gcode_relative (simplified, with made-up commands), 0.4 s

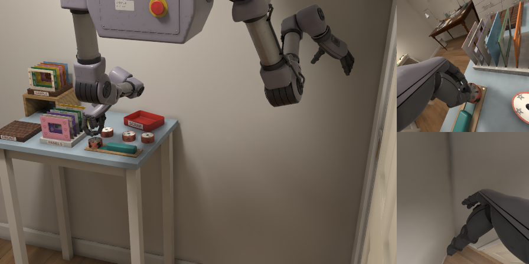R 535 -443 341, 46 15 -87, 13 -99 -10, 96, tips 15 -12 123, 26 105 124, 5 106 125, -16 106 122, -40 102 103. L 309 372 67, 0 0 -100, 74 -68 0, 18, tips 15 -30 124, 22 -64 125, 5 -62 125, -12 -42 56, -28 -40 51. Base. Camera -1211 -495 816, 88 27 -40, 29 -96 1

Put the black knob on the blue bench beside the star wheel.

T2 G91 G1 X2.8 Y0.3 Z2.0 A0.3 B0.3 C-2.5 S3.9
